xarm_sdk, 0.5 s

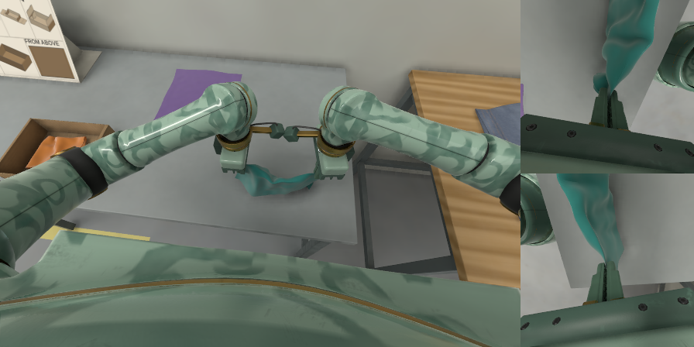R 380 -106 911, -1 -1 -100, 99 14 -1, 2. L 373 87 911, 1 -1 -100, -100 -1 -1, 3. Base. Head 7 63. Camera 114 8 1400, 45 5 -89, 12 -99 0
right.set_servo_cartesian([380.1, -105.7, 910.6, -179.2, 0.3, 98.1])
right.set_gripper_position(18)
left.set_servo_cartesian([372.9, 87.4, 910.8, -179.5, -0.7, -89.3])
left.set_gripper_position(21)
base.move(0.0, 0.0, 0.0)
head.move(6.9, 63.0)

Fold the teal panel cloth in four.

right.set_servo_cartesian([430.3, -109.2, 946.9, -179.1, 0.2, 93.5])
right.set_gripper_position(0)
left.set_servo_cartesian([425.5, 102.4, 947.5, -179.6, -0.6, -89.2])
left.set_gripper_position(0)
